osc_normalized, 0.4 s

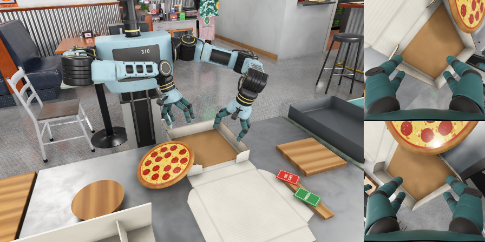R 296 125 138, 24 24 -94, -66 -67 -34, 83, tips 18 -49 131, 19 49 131, -19 50 131, -19 -49 131. L 444 276 138, -24 -25 -94, -66 -67 35, 84, tips 19 50 131, 19 -50 131, -19 -50 131, -19 50 131. Base. Camera 1130 -98 622, -84 23 -50, 29 96 -5

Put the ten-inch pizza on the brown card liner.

[0.004, 0.001, -0.001, 0.000, 0.000, 0.000, -0.48, 0.000, 0.000, 0.000, 0.000, 0.000, 0.000, 0.000, 0.000, 0.000, 0.000, 0.000, 0.000, 0.005, 0.003, -0.002, 0.000, 0.000, 0.000, -0.51, 0.000, 0.000, 0.000, 0.000, 0.000, 0.000, 0.000, 0.000, 0.000, 0.000, 0.000, 0.000, 0.057, 0.126, -0.284]
